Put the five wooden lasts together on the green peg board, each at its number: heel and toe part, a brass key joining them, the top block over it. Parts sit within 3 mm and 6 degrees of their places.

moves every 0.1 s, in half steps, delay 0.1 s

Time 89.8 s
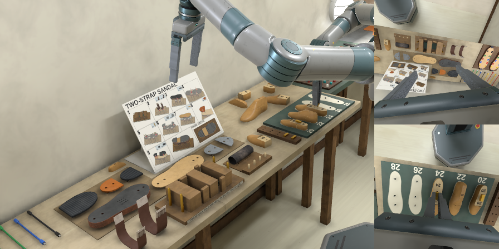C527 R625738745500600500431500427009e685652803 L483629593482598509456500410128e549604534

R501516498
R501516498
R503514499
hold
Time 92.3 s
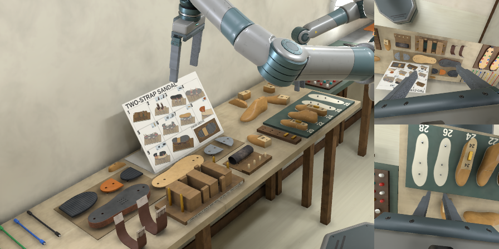C527 R613735789501600499432499427040e694644804 L483629593482598509456500410128e549604534

R455500672503498502500
R458502660
R463508644
R470516618
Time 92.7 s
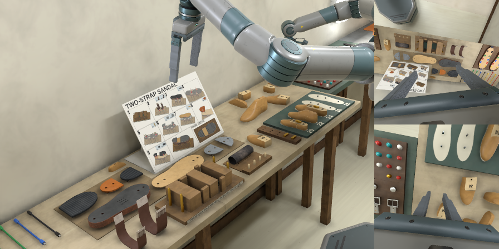C527 R605735819500600499433499426040e686644804 L483629593482598509456500410128e549604534

R478522590
R485522559
R492516532
R496510514
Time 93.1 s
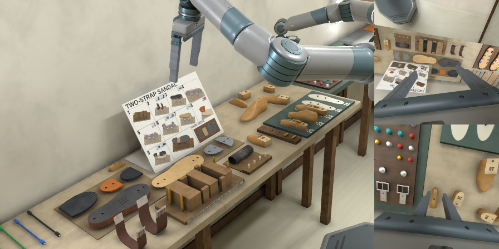C527 R601739837500600499433499426040e676647803 L483629593482598509456500410128e549604534

hold
hold
hold
hold
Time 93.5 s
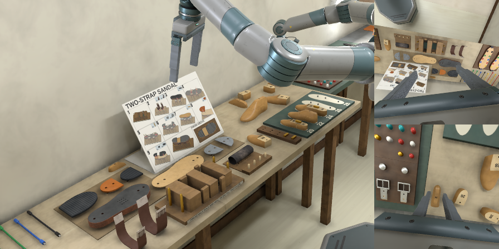C527 R600740839500600500433500426040e674648803 L483629593482598509456500410128e549604534

hold
R499498497
R500496496
hold
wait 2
